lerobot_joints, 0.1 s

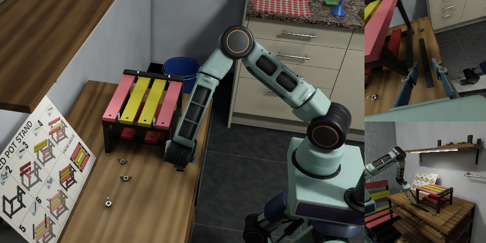R joints 19 56 45 114 97 -88 165, 456 -83 78, 4 -77 -64, -100 -4 0, 42. Torso joints 378. Base. Camera 344 955 1064, 9 -77 -64, -99 -16 5
{"j1.pos": 19.0, "j2.pos": 55.8, "j3.pos": 45.1, "j4.pos": 114.2, "j5.pos": 97.0, "j6.pos": -88.0, "j7.pos": 165.2, "grip.pos": 30, "t1.pos": 377.7, "forward.pos": 0.0, "left.pos": 0.0, "turn_left.pos": 0.0}

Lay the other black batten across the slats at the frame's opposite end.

{"j1.pos": 19.6, "j2.pos": 56.2, "j3.pos": 44.3, "j4.pos": 114.2, "j5.pos": 96.0, "j6.pos": -87.2, "j7.pos": 165.1, "grip.pos": 30, "t1.pos": 377.7, "forward.pos": 0.1, "left.pos": 0.1, "turn_left.pos": 0.0}
